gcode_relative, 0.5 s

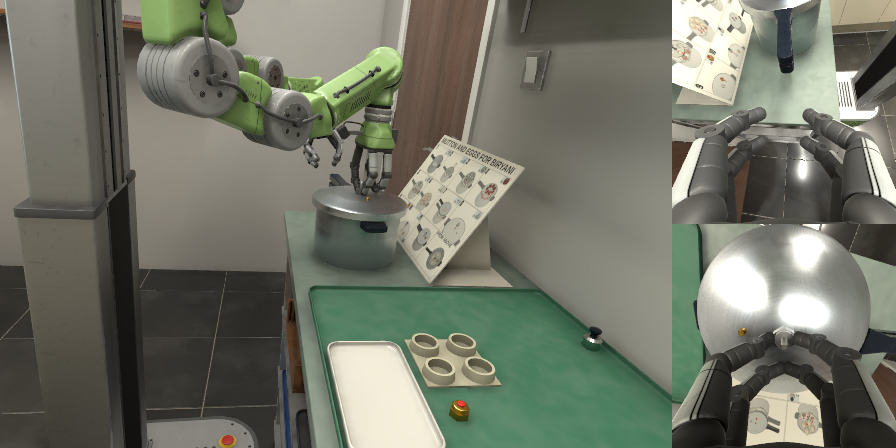R 443 93 164, 0 0 -100, -23 97 0, 17, tips 19 -16 146, 18 17 146, -18 5 142, -18 -5 142. L 403 444 151, 12 -66 -74, -99 -2 -14, 40, tips 18 28 147, 18 -28 147, -18 -28 146, -18 28 146. Base. Camera 163 -843 409, 21 92 -33, 98 -19 10

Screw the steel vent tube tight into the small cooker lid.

T1 G91 G1 X-7.3 Y-15.7 Z-0.1 A-0.1 B-0.1 C-59.0 S2.1
T2 G91 G1 X0.0 Y0.0 Z0.0 A0.0 B0.0 C0.0 S39.9
